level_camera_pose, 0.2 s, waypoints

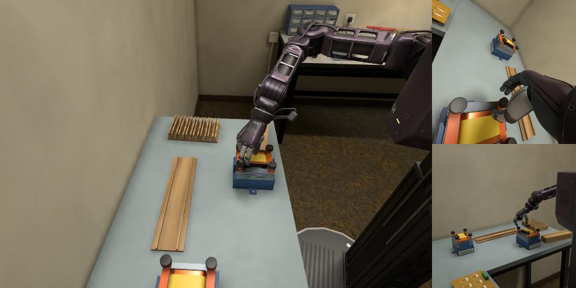R 111 519 535, 0 100 1, -64 0 -77, 40, tips 12 14 104, 20 65 105, 5 66 105, -8 34 55, -18 33 49. Base. Camera 662, 0 66 75, 100 -1 0
R528630384500600501436500423040t500500500i500500500m500500500r500500500l500500500 B500500500

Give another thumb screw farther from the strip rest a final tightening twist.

R540630383500600500483500401039
